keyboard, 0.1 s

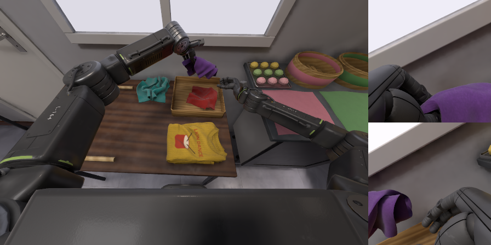R 182 421 494, -81 35 47, 50 0 86, 24, tips 13 21 104, 18 58 105, 3 58 105, -10 58 102, -23 60 92. L 47 350 569, 34 94 8, -3 10 -99, 0, tips 15 -31 104, 19 -44 106, 4 -42 106, -11 -39 102, -23 -40 92. Base. Head 0 58. Camera 1336, 0 85 53, 100 0 0

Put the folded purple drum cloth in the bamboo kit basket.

R> a6 f1 w4 i1 j1 L> r2 x1
